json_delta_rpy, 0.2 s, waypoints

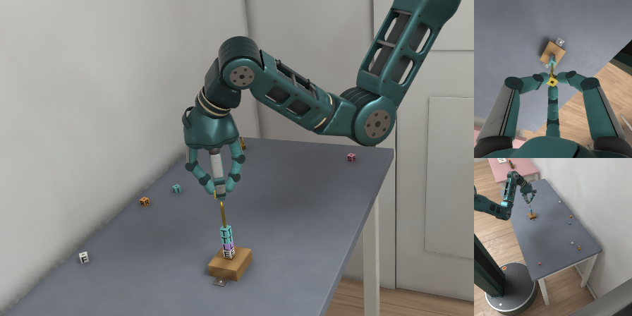R 327 387 180, 0 0 -100, -95 -32 0, 16, tips 0 -16 152, 14 8 153, -14 8 153. Camera -310 957 644, 64 -63 -43, -73 -67 -12

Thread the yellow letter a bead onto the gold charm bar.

{"arm": {"position": {"x": 0.1, "y": 0.1, "z": -10.2}, "grip": 0.01, "thumb": {"thumb_x": 0.0, "thumb_y": 2.8, "thumb_z": -1.3}, "index": {"index_x": -5.7, "index_y": -3.1, "index_z": -2.4}, "middle": {"middle_x": 5.7, "middle_y": -2.6, "middle_z": -2.7}}}
